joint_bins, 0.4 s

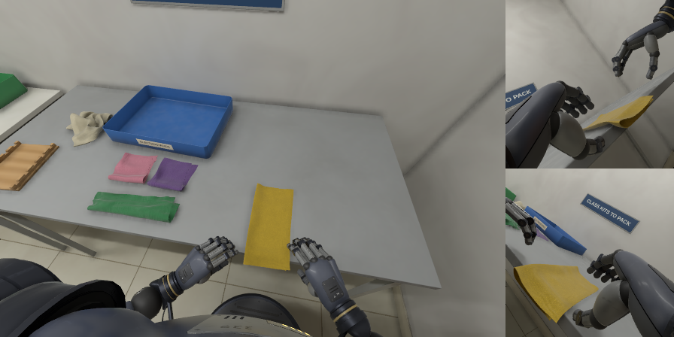R joints 22 59 -104 132 -79 -57 107, 281 -78 69, 54 40 -74, 61 42 67, 65, tips 15 9 124, 21 89 126, 4 88 125, -13 87 122, -28 88 109. L joints -43 31 -15 110 -19 40 27, 265 108 32, 59 -62 -52, -36 38 -86, 48, tips 15 -16 124, 21 -78 125, 4 -78 125, -13 -79 122, -28 -81 109. Torso joints 788. Base. Head 10 52. Camera 124 13 642, 61 11 -79, 17 -98 0

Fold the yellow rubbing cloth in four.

123 114 115 65 28 106 214 149 128 131 128 128 124 128 128 125 128 128 125 128 128 125 128 140 115 118 100 126 159 118 129 128 128 128 128 128 128 128 127 128 128 128 128 128 128 128 128 128 128 128 128 128
